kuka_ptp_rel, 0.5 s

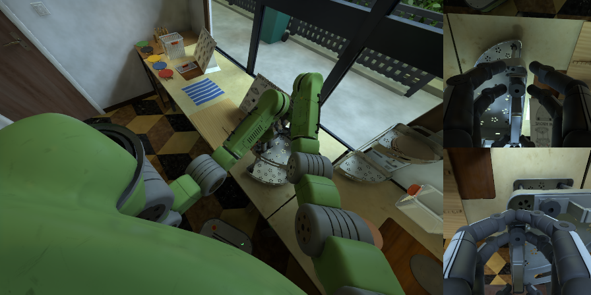R joints -16 50 11 50 123 145 -103, 652 -33 321, 0 0 -100, -48 -88 0, 0, tips 18 -8 143, 18 4 142, -18 18 146, -18 -17 146. L joints -20 -7 83 40 116 152 18, 501 49 322, 0 0 -100, 47 88 0, 29, tips 18 23 147, 18 -22 146, -18 -22 146, -18 23 147. Torso joints 828. Base. Camera 97 31 900, 47 24 -85, 45 -89 0

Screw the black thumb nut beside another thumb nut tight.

R: PTP_REL {A1 0.50, A2 -2.68, A3 1.10, A4 4.24, A5 -5.41, A6 6.62, A7 35.49}
R: GRIP(15.8)
R: SET_thumb({thumb_x 0.0, thumb_y -15.7, thumb_z 6.0})
R: SET_index({index_x 0.0, index_y 18.5, index_z 7.1})
R: SET_middle({middle_x 0.0, middle_y 19.8, middle_z 7.7})
R: SET_ring({ring_x 0.0, ring_y -19.1, ring_z 6.9})
L: PTP_REL {A1 -1.61, A2 1.10, A3 0.73, A4 -2.42, A5 0.76, A6 -1.13, A7 45.07}
L: GRIP(19.9)
L: SET_thumb({thumb_x 0.0, thumb_y -5.1, thumb_z 0.0})
L: SET_index({index_x 0.0, index_y 4.3, index_z -0.1})
L: SET_middle({middle_x 0.0, middle_y 3.7, middle_z 0.3})
L: SET_ring({ring_x 0.0, ring_y -3.8, ring_z 0.2})
SET_torso({t1 -2.8})
